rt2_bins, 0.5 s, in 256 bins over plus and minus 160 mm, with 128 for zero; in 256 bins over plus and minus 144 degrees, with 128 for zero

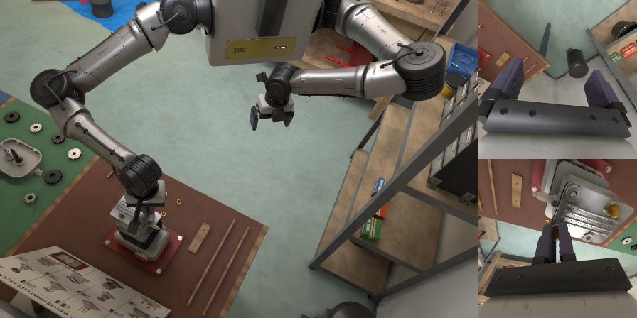R 441 -375 250, 0 1 -100, -16 -99 -1, 9. L 250 11 319, 0 0 -100, 0 100 0, 94. Base. Camera 877 -327 1164, -50 21 -84, 22 97 12

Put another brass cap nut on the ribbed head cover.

0 128 128 127 128 128 101 255 128 128 128 128 128 128 0 128 128 128
